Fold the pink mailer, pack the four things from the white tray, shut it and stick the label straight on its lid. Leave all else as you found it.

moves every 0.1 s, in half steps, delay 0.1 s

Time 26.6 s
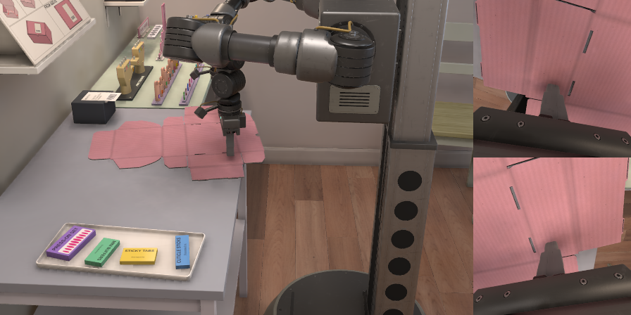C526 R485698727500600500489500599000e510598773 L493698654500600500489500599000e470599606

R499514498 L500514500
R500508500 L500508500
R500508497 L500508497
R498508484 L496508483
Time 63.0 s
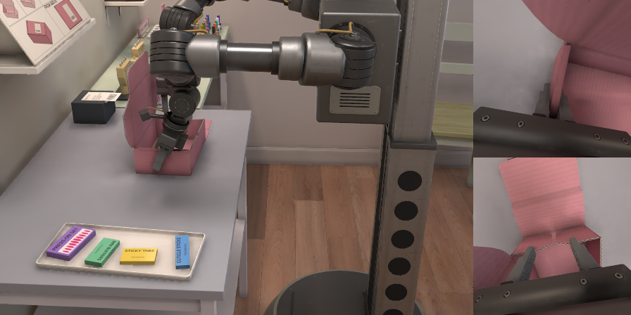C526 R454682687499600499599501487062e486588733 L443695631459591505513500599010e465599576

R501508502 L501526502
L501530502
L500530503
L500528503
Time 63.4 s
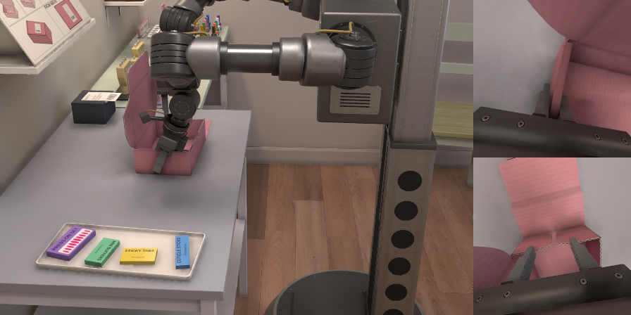C526 R454682687499600499599501487061e486588733 L443696631460592506513500599010e465600576

L498528501
hold
L497524502501502504500
hold
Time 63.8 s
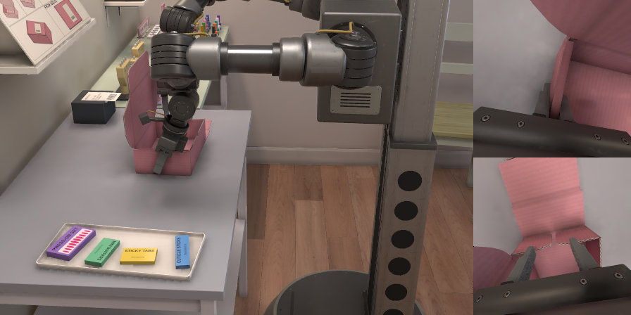C526 R454682687499600499599501487061e486588733 L443697631461592505513500599009e465600576

hold
R503512493502500499500 L497520502498500504500
R505514487 L497518502496498505500
R505512479500500497500 L497516502496498505500
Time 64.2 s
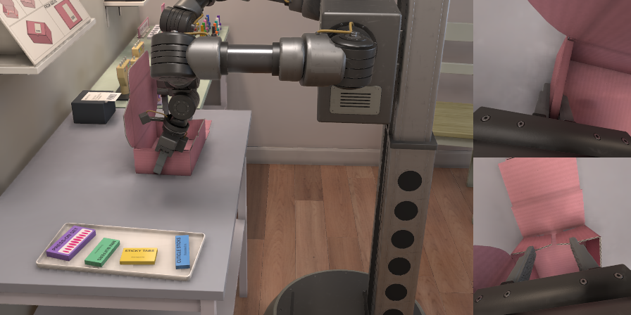C526 R454682686499600500599501487061e485588732 L443697631461592504513501599009e465600577

R503504480
R507488500
R511470522500494500460
R511468546500468500460
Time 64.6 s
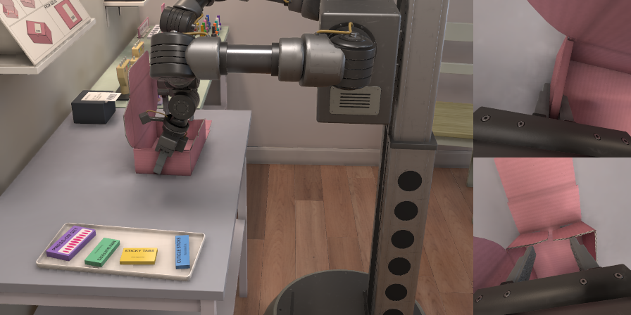C526 R456679686500600500599500489062e486586733 L443697631461592504513501599009e465600577

R510482562499438498460
R505492570499422498466e526472550
R502496572500418500500e526474547
R504498571500418500500e526478543
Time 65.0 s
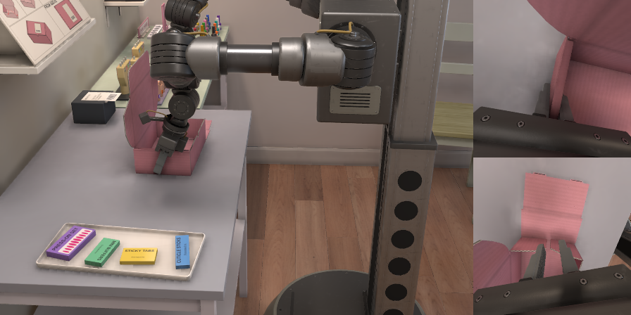C526 R457676699500600500592500539019e491580743 L443697631461592504513501599009e465600577

R504506571502418499480e526486543
R501518573500422500500e523496540
R499534574500428500500e521516544
R496554574500436500500e516544547
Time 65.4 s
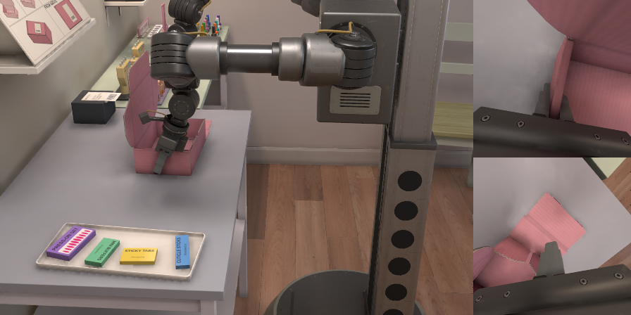C526 R458679715500600500557500582000e496579752 L443697631461592504513501599009e465600577

R493574573500440500500
R492584572500442500500e510564535
R491580567500446500500e512568534
R496550542500466500500
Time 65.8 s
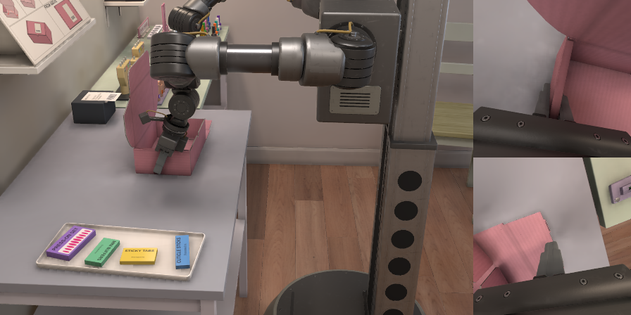C526 R457696731500600500515500599000e499593760 L443697631461592504513501599009e465600577

hold
R498502501
hold
hold
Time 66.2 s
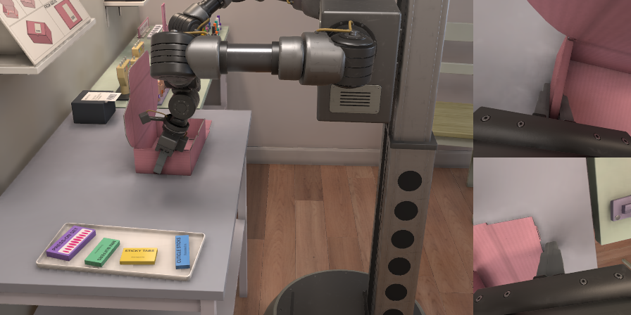C526 R457697731500600500513500599000e499594761 L443697631462592504513501599009e465600578

hold
R499500498
hold
R499500498
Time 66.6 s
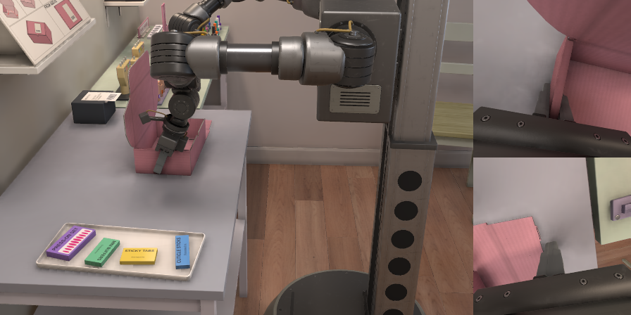C526 R457697731500600500513500599000e499594761 L443697631462592504513501599009e465600578

hold
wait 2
R495500503
R492500506
R492512503
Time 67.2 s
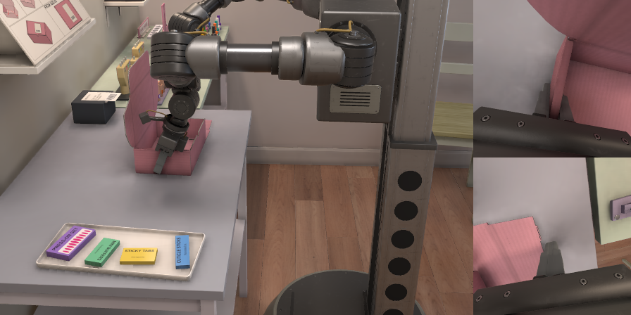C526 R456696732500600500513500599000e499594761 L443697631462592504513501599009e465600578

R497526495
R498522487
R496510481
R496502483
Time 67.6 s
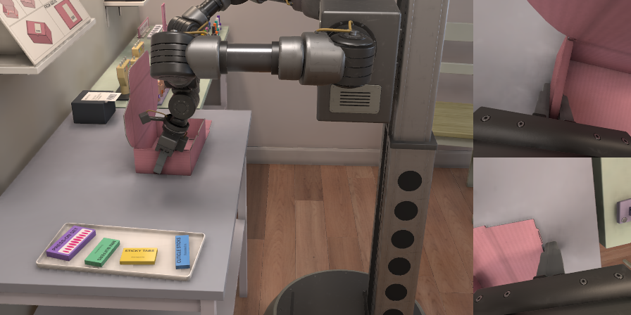C526 R456699730500600501513499599000e498596759 L443697631462592504513501599009e465600578

R497496490497500500500
R496482498493502500500
R497468495484500502500
R496456488473500504500
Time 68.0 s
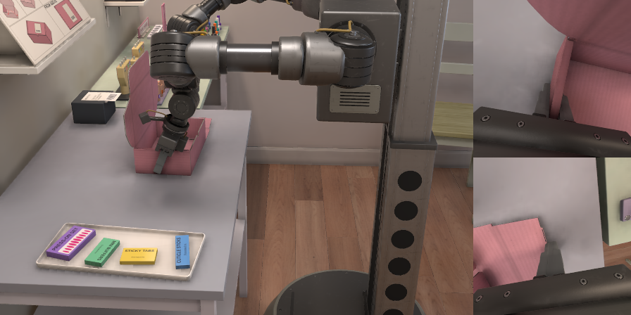C526 R456696728499600495513505599000e500595762 L443697631462592504513501599009e465600578

R496448481465500506500
R494446470457500506500
R493452459453500506500
R490480448453498509500
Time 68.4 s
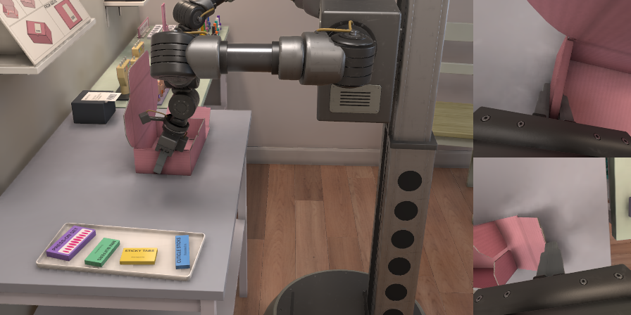C526 R455685723495594467513533594000e509594772 L443697631462592504513501599009e465600578

R489512444455498512500
R490536455466500514500
R492546471478500513500
R494546477489498513500
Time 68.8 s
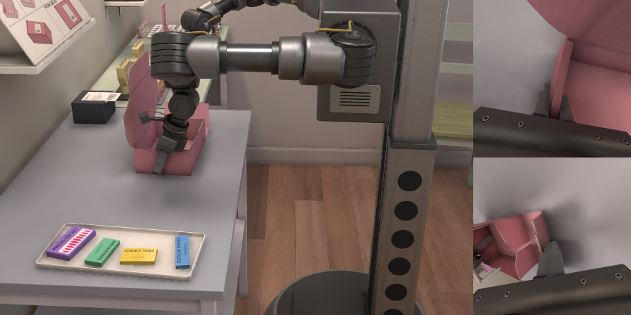C526 R454690715487583446508555583000e514605777 L443697631462592503513502599010e465600577

R494540475498498511500
R491506474502500516500e505504504
R490468475503502525500
R490450468506502530500
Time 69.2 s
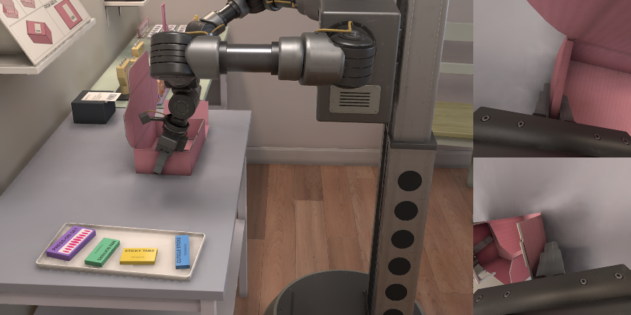C526 R452691710477581446501556583000e516607778 L443697631462592504513501599009e465600578

R488448455508500531510
R485458447506500530500
R484472450507500527536
R484488460509500523500
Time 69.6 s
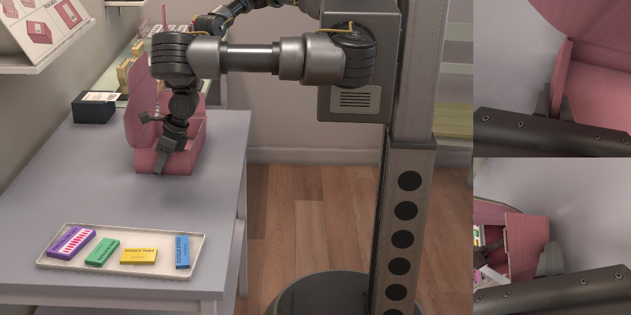C526 R450682701459577451490550586013e516605779 L443697631462592503512501599009e465600578

R484498470508500519540
R487500482505502511528
R490498490502502503500
hold
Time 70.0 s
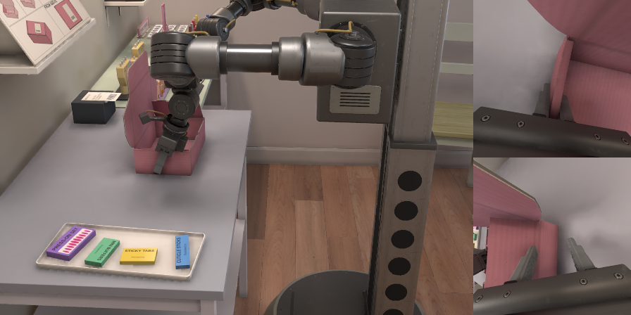C526 R448681697452575455487545588054e514606777 L443697631462592503512501599009e465600578

hold
hold
hold
R501508470512506499500e461484466
R505516445526512499500
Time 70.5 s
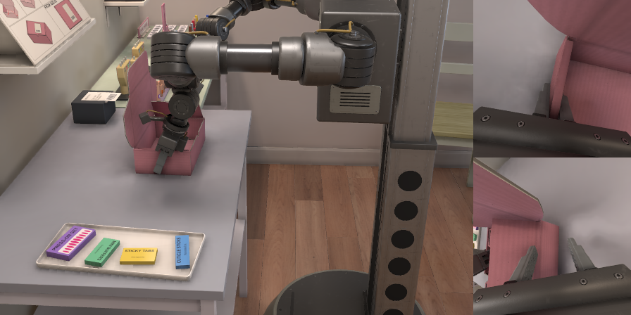C526 R448681695450576458488542590053e511605774 L443697631462592503512502599009e465600577

R499514430538518495500
R490516434546522492500
R483508466550528494500
R485512493551530496500
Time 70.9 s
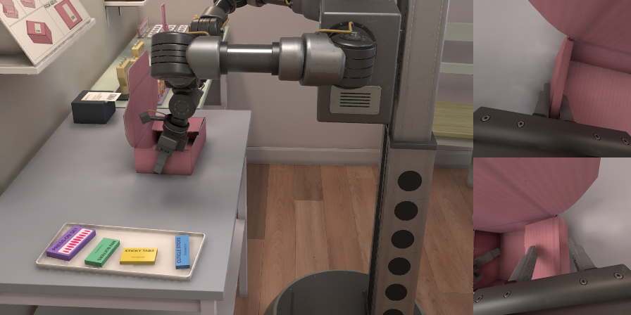C526 R447683683449586490504514599055e490595745 L443697632462592504513501599009e465600578

R487518506544526496500
R489526513535520494495
R493534517522512497500
R498538518510506497490
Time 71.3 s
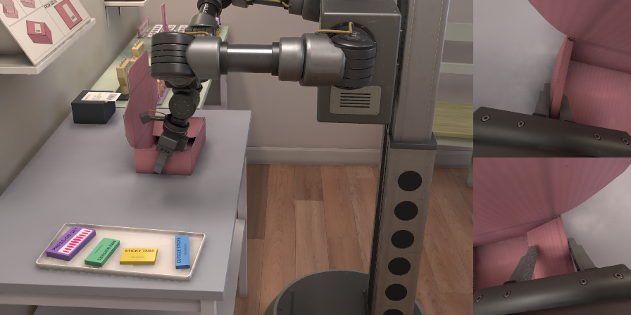C526 R446686684452586517517490598051e482594722 L443697631462592504513501599009e465600578

R503530518
R506520515498500497490
R508514514493496493484e507500534
R510516507489494491490
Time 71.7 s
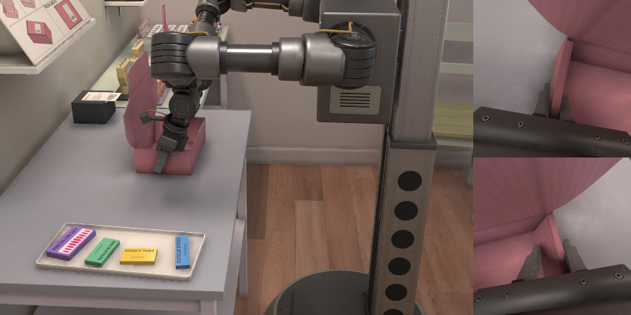C526 R447690688453586518518489598031e483596726 L443697631462592504513501599009e465600578

R511522505487494489491
R512526506487496489490
R513530508492496489490
R513532511497496490490
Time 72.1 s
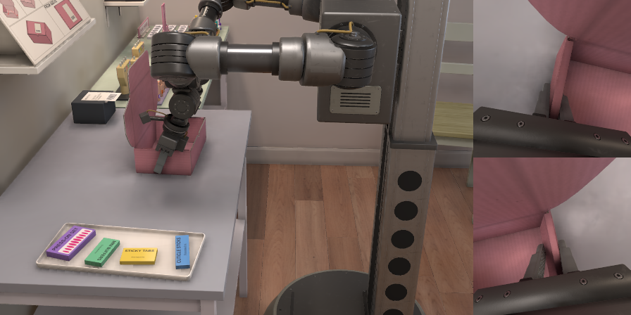C526 R448691687455589506514500599021e485596736 L443697632462592504513501599009e465600578

R513532508502498489490
R513532508505498489490
R513532508505498489490
R513532508505498489491
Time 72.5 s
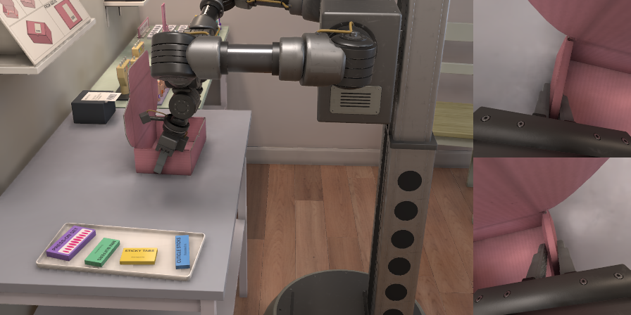C526 R448691688456590504513502599018e486597737 L443697632462592504513501599009e465600578

hold
hold
hold
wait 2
R507518507506498491500
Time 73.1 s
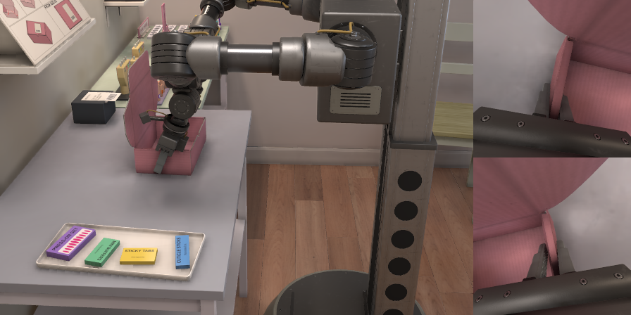C526 R448691688456590504513502599018e486597737 L443697632462592504513501599009e465600578

R502508506505498494500
R499502506
R500498507
hold
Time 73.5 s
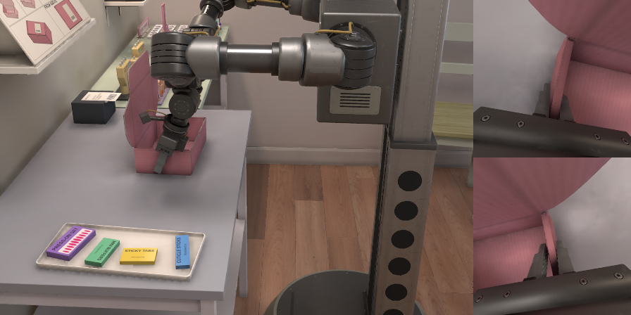C526 R448691688457590504513502599015e486596737 L443697632462592504513501599009e465600578

R498498504504498499492
R500500503504498499493
R500500503504500499493
R499500498502500499495
